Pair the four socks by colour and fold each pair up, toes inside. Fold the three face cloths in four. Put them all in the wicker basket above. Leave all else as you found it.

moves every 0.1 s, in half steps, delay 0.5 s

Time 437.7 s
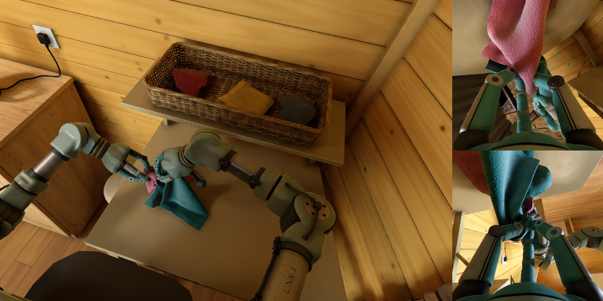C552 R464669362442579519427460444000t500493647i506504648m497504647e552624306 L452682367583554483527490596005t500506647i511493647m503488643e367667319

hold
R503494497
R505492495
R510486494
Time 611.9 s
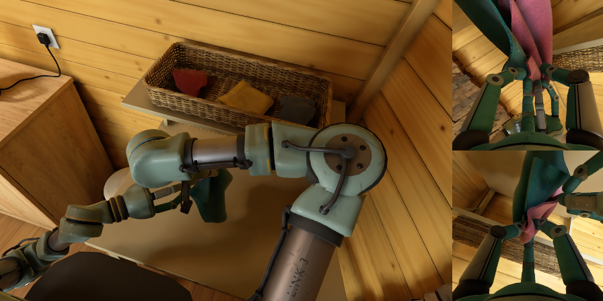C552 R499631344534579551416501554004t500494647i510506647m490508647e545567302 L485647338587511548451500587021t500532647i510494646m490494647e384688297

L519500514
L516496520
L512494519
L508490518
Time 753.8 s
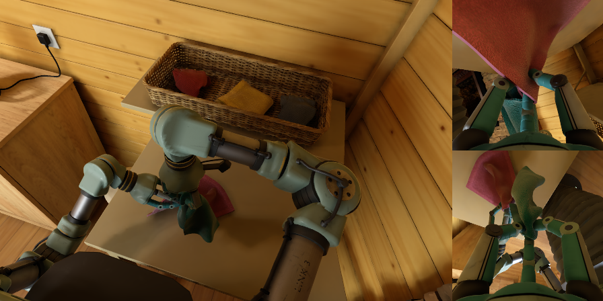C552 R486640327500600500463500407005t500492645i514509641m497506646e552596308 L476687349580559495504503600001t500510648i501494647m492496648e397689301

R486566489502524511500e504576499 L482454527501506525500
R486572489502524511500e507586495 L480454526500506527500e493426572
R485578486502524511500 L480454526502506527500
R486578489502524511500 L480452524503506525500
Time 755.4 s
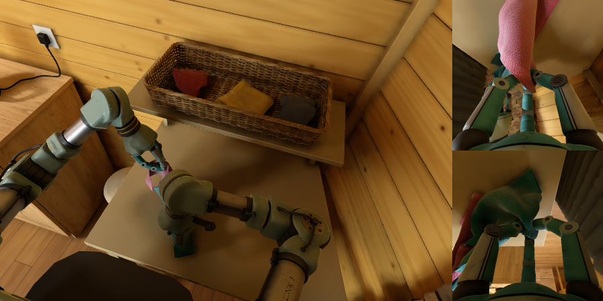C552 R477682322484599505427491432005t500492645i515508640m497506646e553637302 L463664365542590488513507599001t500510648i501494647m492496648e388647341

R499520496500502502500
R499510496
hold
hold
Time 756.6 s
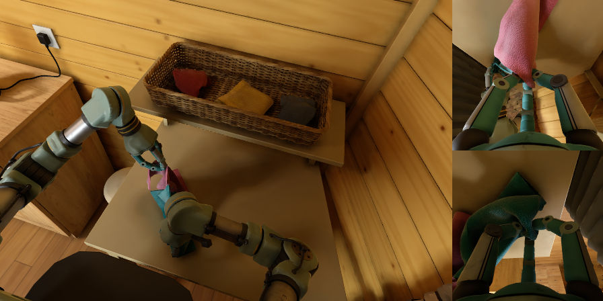C552 R475700322480598507422489438005t500492645i515508640m497506646e551655293 L463664365541591488514507599001t500510648i501494647m492496648e388647341

R495506513t500477502i513508506m477509500
R495504515t500473502i516511506m471513500
R497502514t500473502i517511505m470515502
Rt500490500i508505501m486508500
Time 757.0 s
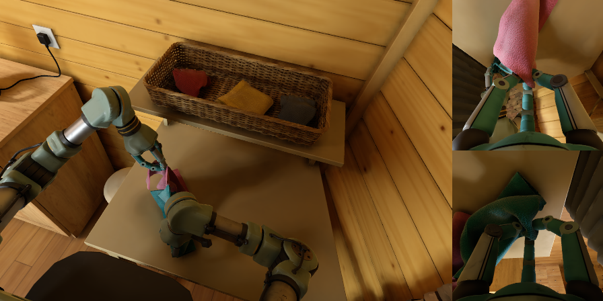C552 R475700322480598507422489438005t500492645i515508640m497506646e551655293 L463664365541591488514507599001t500510648i501494647m492496648e388647341

R499498504t500499500m496502500
hold
Ri499500500m501499501
hold
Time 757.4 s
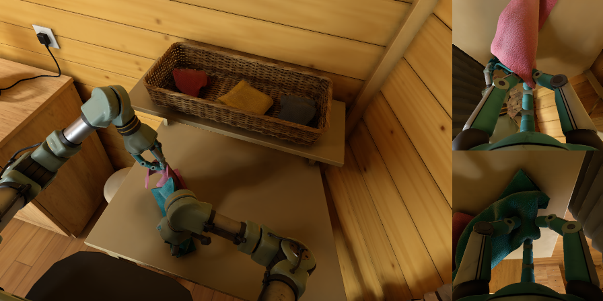C552 R475702324480598506423488438035t500473646i524513645m482511646e550655293 L463664366541591488513507599001t500510648i501494647m492496648e388647341

hold
hold
hold
hold
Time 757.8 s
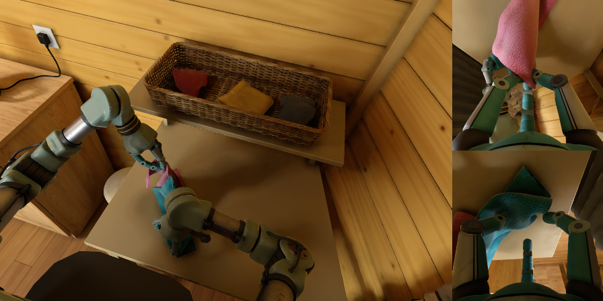C552 R474702325480598506423488438058t500463647i532518647m468518646e549655293 L463664366541590488513507599001t500510648i501494647m492496648e388647341

hold
hold
hold
R507484495
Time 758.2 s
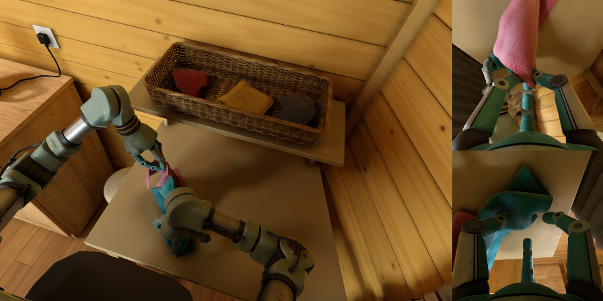C552 R474702325480598506423488438056t500464647i531518647m468518647e549655294 L463664366541590488513507599001t500510648i501494647m492496648e388647341

R514468493
R524444491
R531428488
R535422487
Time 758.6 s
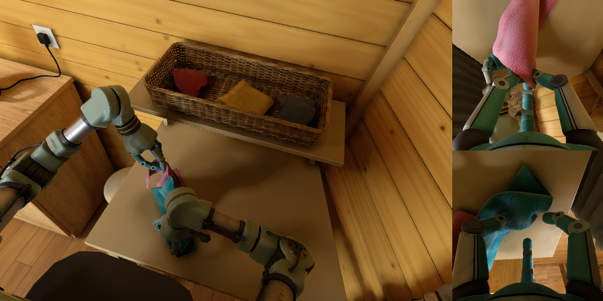C552 R474702325480598506423488438056t500464647i531518647m468518647e549655294 L463664366541590488513507599001t500510648i501494647m492496648e388647341

R539424488e538444504 L500496498
R539434490502500502500 L499492496
R541444492503498505500 L499486494498500498500
R544450497508498510500 L496474491499500496500
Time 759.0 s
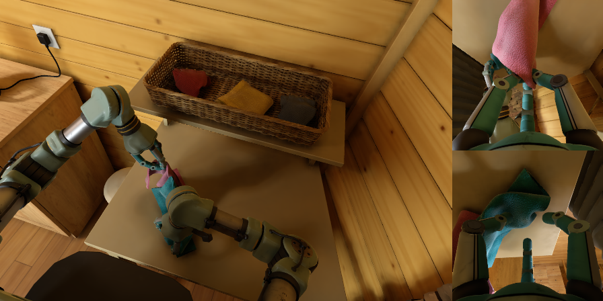C552 R476698325480598506423488438056t500464647i531518647m468518647e552652294 L463664366541590488513507599001t500510648i501494647m492496648e388647341

R547454500511498517500 L495464487497500493500
R549456502514496521500 L493452484498500491500
R551458503517496524500 L492444480496500489500
R552462505519494527500 L491434477497500487500e485480505
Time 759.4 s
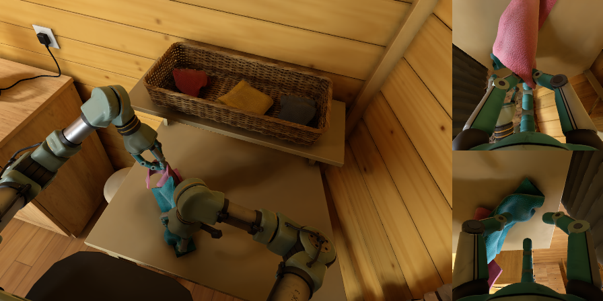C552 R482686323480598507423488438056t500464647i531518647m468518647e558643295 L463664366541590488513507599001t500510648i501494647m492496648e388647341

R552464505520496529500 L489428475495500485500
R550468507520496529500 L489424475494500482500
R546470506520496529500 L487420475494500482500
R540474506519496525500e526532426 L487418473494500482500
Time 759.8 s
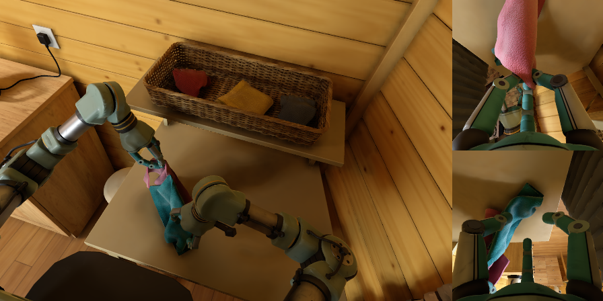C552 R490678323472595511424486436056t500464647i531518647m468518647e567640288 L462659364544589487514508599001t500510648i501494647m492496648e386644342

R535478508518496522500 L487418473496500483500
R525484505515498517500 L487420473496500483500
R518488504510498512500 L487424475495500485500
L489428477495500485500
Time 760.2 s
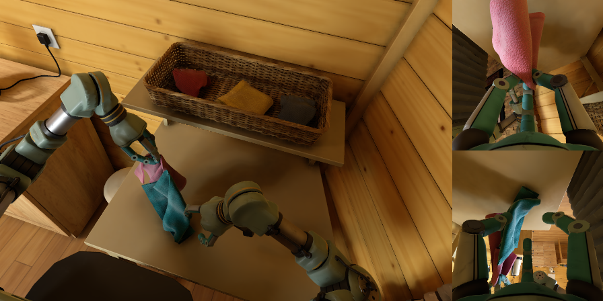C552 R498672325457588520429481432056t500464647i531518647m468518647e576644274 L461648360551585485514509599001t500510648i501494647m492496648e382640343

L491434477495500487500e493478505
L490442479497500487500e497484503
L492450482496500489500
L493462486
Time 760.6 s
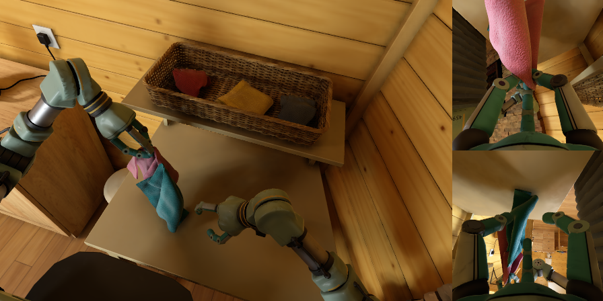C552 R504668326445579528433479429056t500464647i531518647m468518647e580648263 L460635356559579483515510598001t500510648i501494647m492496648e378635344

L496474491497502495500
L497484493
hold
L498496498500500498500
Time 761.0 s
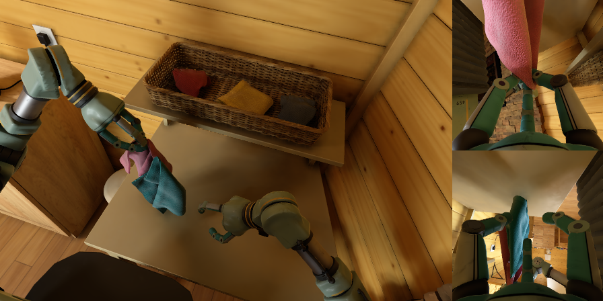C552 R505668327443577529434478428056t500464647i531518647m468518647e581649261 L458624353565573481516512598001t500510648i501494647m492496648e375631344

hold
L498498498
hold
hold
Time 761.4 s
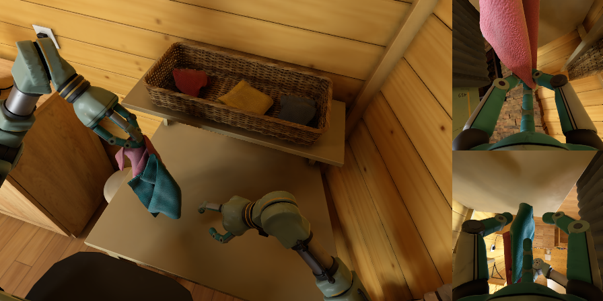C552 R505668327443577529434478428056t500464647i531518647m468518647e581649261 L457619351568571479517513598001t500510648i501494647m492496648e375629345

hold
hold
hold
hold
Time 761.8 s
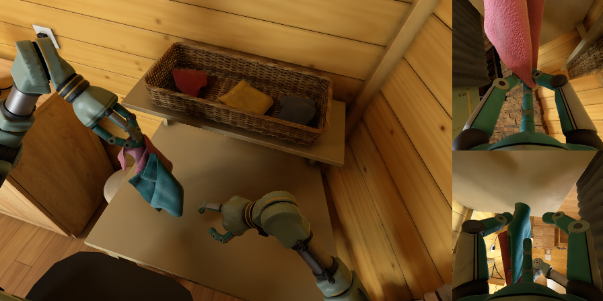C552 R505668327443577529434478428056t500464647i531518647m468518647e581649261 L457619351568570479517512598001t500510648i501494647m492496648e375629344

hold
hold
hold
hold
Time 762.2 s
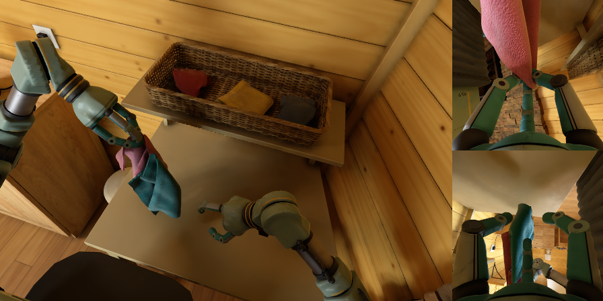C552 R505668327443577529434478428056t500464647i531518647m468518647e581649261 L457619351568570479517512598001t500510648i501494647m492496648e374629344

hold
hold
hold
hold
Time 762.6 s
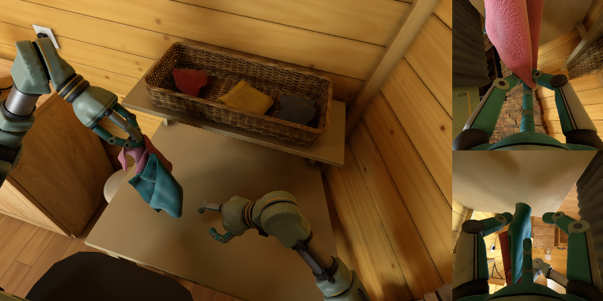C552 R505668327443577529434478428056t500464647i531518647m468518647e581649261 L457619351568570479517512598001t500510648i501494647m492496648e374629344

hold
hold
hold
hold
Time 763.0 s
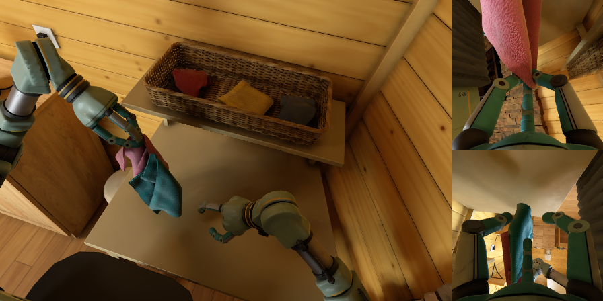C552 R505668327443577529434478428056t500464647i531518647m468518647e581649261 L457619351568570479517512598001t500510648i501494647m492496648e375629344

R498496498502500500500t500505500i496497500m505497500 L500498498500498500500
R498494500502498502500
R496492501503496503500t500505500i496497500m505498500 L501498496498494502500
R493488505505494505500t500504499i495497498m506497498 L501498496495492503500
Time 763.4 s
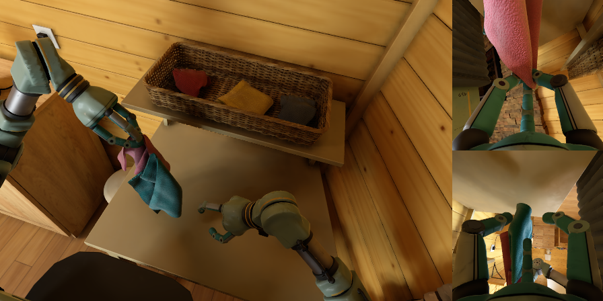C552 R505668327443577529434478428056t500464647i531518647m468518647e581649261 L457619351568570479517512598001t500510648i501494647m492496648e375629344

R490484508509492506500t500511497i486492495m514492495 L501496496493488503500
R488482510511490506500t500501500i500500501m499500500 L500496498491486502500
R488480510511490506500t500497501i504502502m496502502 L500498498491482504500
R488478510511488506500 L500498498489480506500
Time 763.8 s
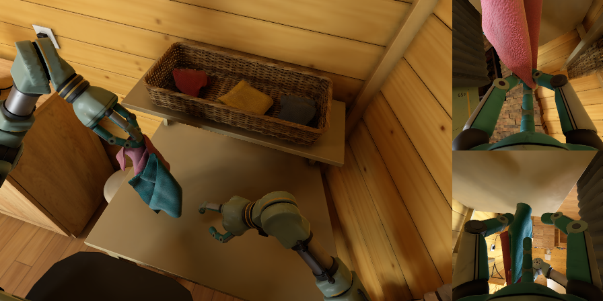C552 R504668327443577530434479428049t500467647i528516647m472516647e581649260 L457619351568570480516512598001t500510648i501494647m492496648e375629344

R487478512512488509500m497502501 L501498496489476506500
R487476514512486509500i501501500 L501498496487474505500
R487478514514486509500 L503500497484472507500
R489476514512486509500 L503498497484470507500
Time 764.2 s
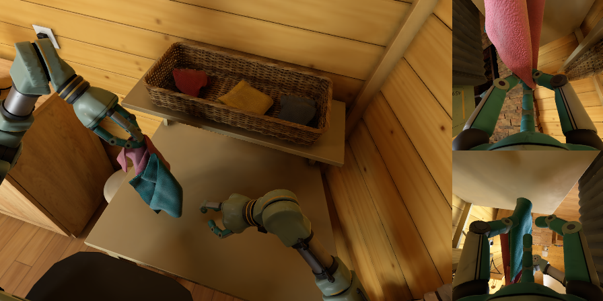C552 R503666328439574530438480424030t500475645i520511644m481511644e580650261 L458619351568571481510516598001t500510648i501494647m492496648e374629344

R491478512512488509500 L503500497482468508500
R493478513510490508500 L503498497482468508500
R494480511510490508500 L503500495480466508500e500486502
R496482511510492508500 L505498495482464508500
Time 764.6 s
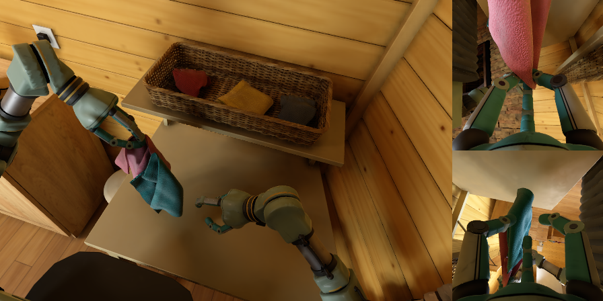C552 R501662330434569530444482419044t500470646i526515647m474515647e579651262 L458619351568572485497523597001t500510648i501494647m492496648e372627344

R497482512510492508500 L505500495480462508500
R497480512512492509500 L505498497479462510500
R497480514512492509500 L505498497477460509500
R497480514512492511500 L505498497479460510500
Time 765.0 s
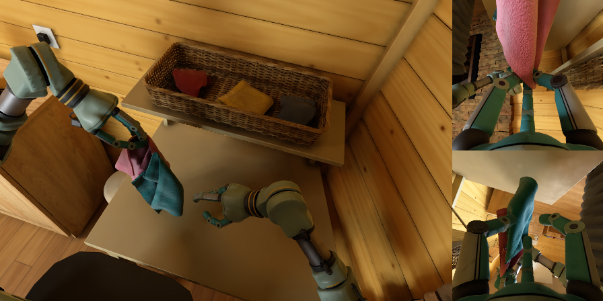C552 R499659333428563530451485414044t500470646i526515647m474515647e577653264 L459620351567574490479532592001t500510648i501494647m492496648e370624344

R499480516512492511500 L505500497477460509500
R501480516512492511500 L505500497477460509500
R499480516512492511500 L505500497477458509500
R499480516510492508500 L505498495477458509500
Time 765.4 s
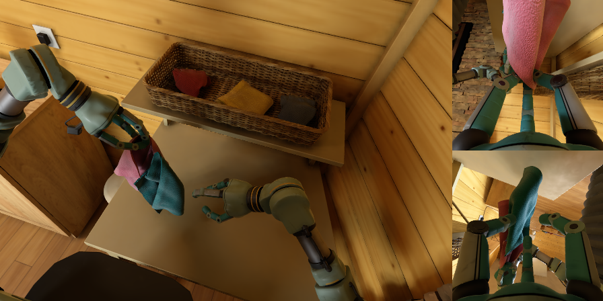C552 R499656335424558530456488411044t500470646i526515647m474515647e576654264 L460620351565576495459540582000t500510648i501494647m492496648e370621344

R499482514510492508500 L505498495477458509500
R501482515510492508500 L505498497477460509500
R499482512510492508500 L505498497479460510500e513468507
R499484512509494508500 L505500497479460510500
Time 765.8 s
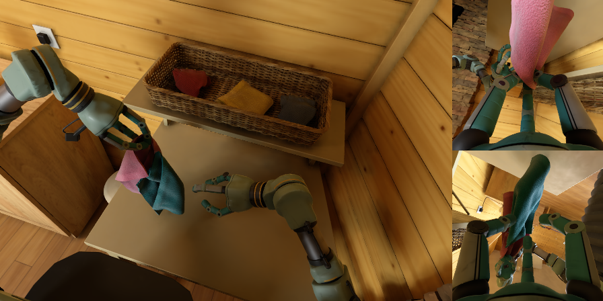C552 R498653338419551530461492408044t500470646i526515647m474515647e574656265 L460620351561579500439547564000t500510648i501494647m492496648e369615345

R499484512509494508500 L505500495479462510500
R500486510507496508500 L505498497479462510500
R498488508507496506500 L505498497479464510500
R499490506 L505498497480464508500
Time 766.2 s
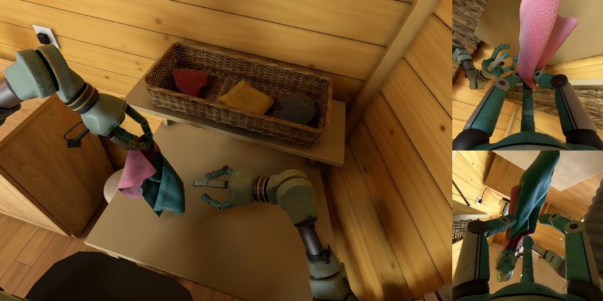C552 R498650341416545529466496406044t500470646i526515647m474515647e572657267 L461621351556583503424550542000t500510648i501494647m492496648e369609345

R500494502503498503500 L505500497482466508500
R500494500 L505498497482468508500
L505498497484470507500
L503498497484472507500
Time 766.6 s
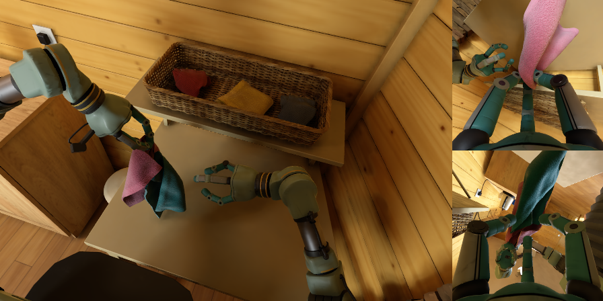C552 R498647343412540527470499405044t500470646i526515647m474515647e570658269 L462621351550586505414549518000t500510648i501494647m492496648e371604346

L502498498487474505500
L502498498489476506500
L502498498489480506500
L500498498491482504500
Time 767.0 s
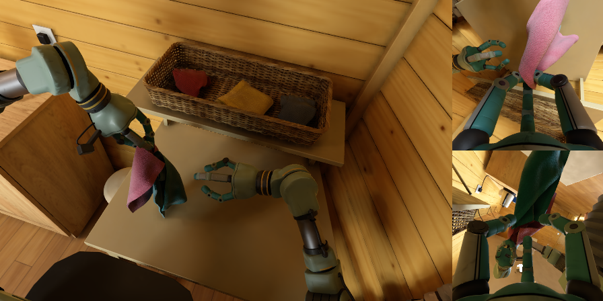C552 R498646344411538527471500404044t500470646i526515647m474515647e570659270 L463622351545589505411545495000t500510648i501494647m492496648e373598346

L500498498491484504500
L500498498493486503500e512498503
hold
L501498496498494502500
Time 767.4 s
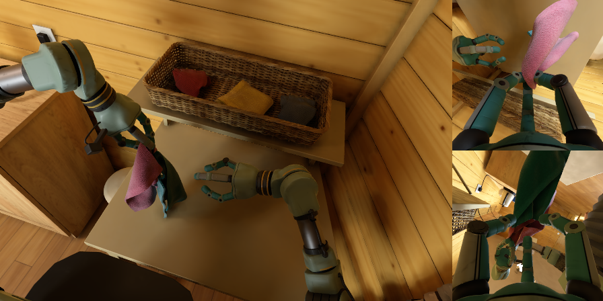C552 R498646344411537527471500404044t500470646i526515647m474515647e570659270 L463622351541591504412541477000t500510648i501494647m492496648e374594346

hold
hold
hold
hold
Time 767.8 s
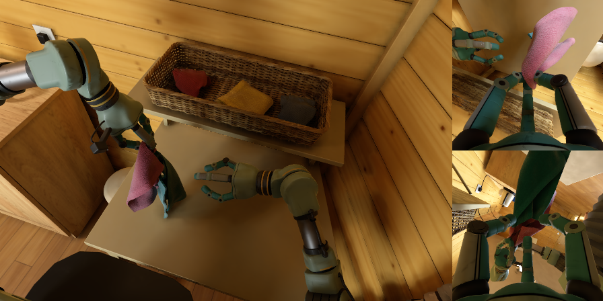C552 R498646344411537527471500404044t500470646i526515647m474515647e570659270 L464622351538592503413537467000t500510648i501494647m492496648e376592346

hold
hold
hold
hold
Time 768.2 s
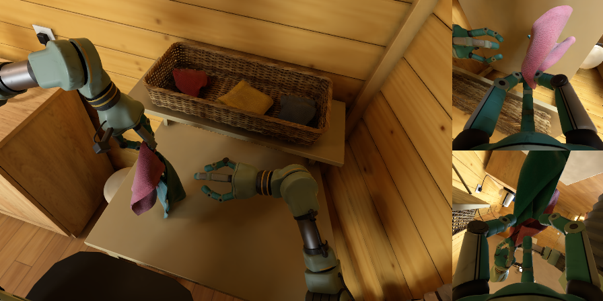C552 R498646344411537527471500404044t500470646i526515647m474515647e570659270 L464622351538593502414536464000t500510648i501494647m492496648e376592347

hold
hold
hold
hold
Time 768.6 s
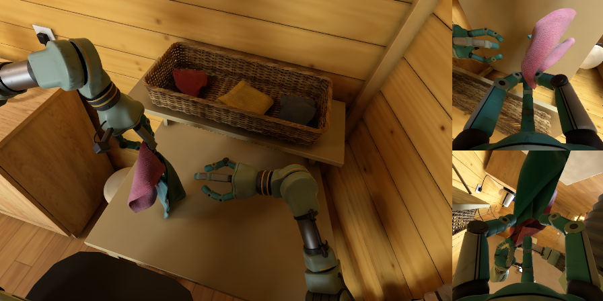C552 R498646344411537527471500404044t500470646i526515647m474515647e570659270 L464622350538593502414536464000t500510648i501494647m492496648e376592347

hold
hold
hold
hold
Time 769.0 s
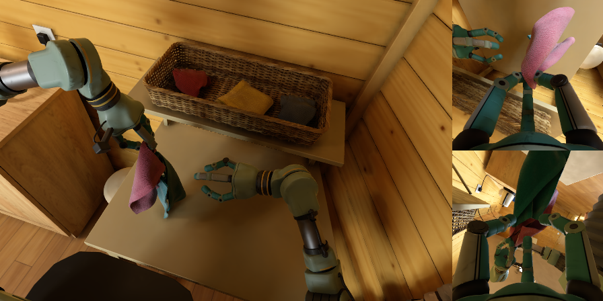C552 R498646344411537527471500404044t500470646i526515647m474515647e570659270 L464622350538593502414536464000t500510648i501494647m492496648e376592347

hold
hold
R495500497500502500500t500502500i498499500m503498500
R489500494500504500500t500504500i496498500m505497500
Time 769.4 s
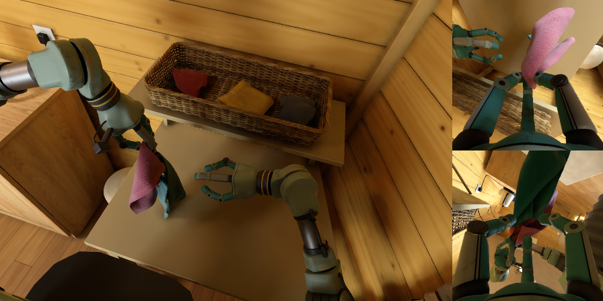C552 R498646344411537527471500404044t500470646i526515647m474515647e570659270 L464622350538593502414536464000t500510648i501494647m492496648e376592347

R480504489502510502500t500504500m505497500
R473504484502514502500t500504500i496497500m505497500
R463510480502520502500t500504500i496497500m504498500
R458510477502522502500t500504500i496498500
R452512475503524505500t500504499i495497498m506497498
R451512473503526505500t500511496i485492493m515491492e464552470
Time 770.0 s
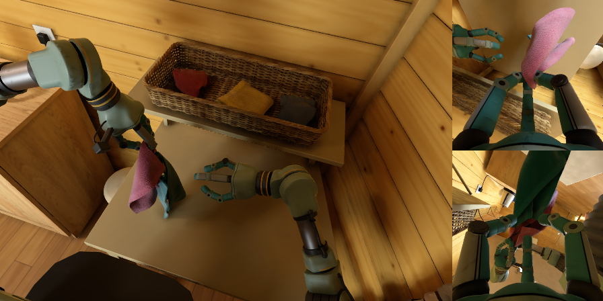C552 R498647344412537528470500405040t500472646i524514647m476514647e569659269 L464622350538593502414536464000t500510648i501494647m492496648e376592347

R449512473503526505500t500503499i496498498m504498498
R451512473503526505500t500498501i504502502m495503502
R456510476503522505500t500495503
R461508479503520505500i505503503
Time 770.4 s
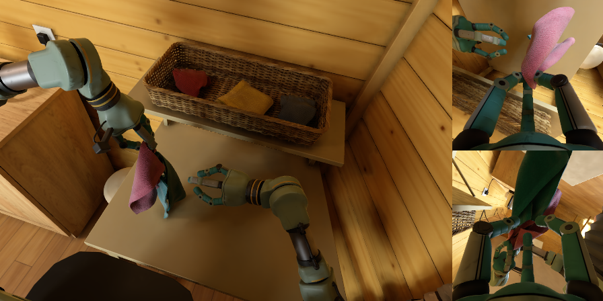C552 R493648342414536537461500408029t500477646i520511647m481511647e568664266 L464622350538593502414536464000t500510648i501494647m492496648e376592347

R471506483502516502500
R480502488502512502500
R490500492
hold
